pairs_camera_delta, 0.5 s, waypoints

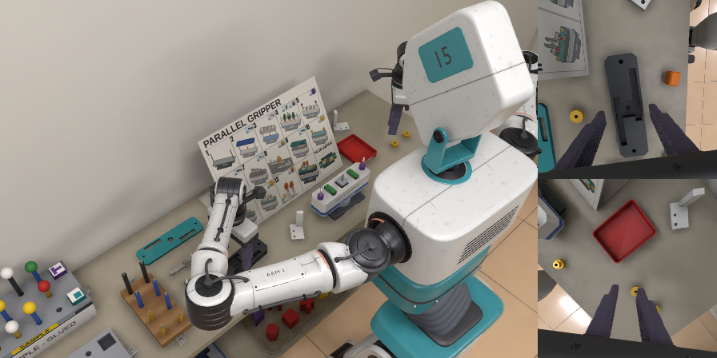R 381 -161 1653, 0 68 73, 13 -73 68, 30. L -87 200 1395, 0 67 74, 73 51 -46, 72. Base. Camera 2070, 0 -67 -74

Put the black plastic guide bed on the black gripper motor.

R: position x=+2 y=+5 z=+13 rotation rx=+0.4 ry=+0.2 rz=+0.4 | L: position x=+0 y=+0 z=-1 | base forward=+0 left=+0 turn_left=+0.0
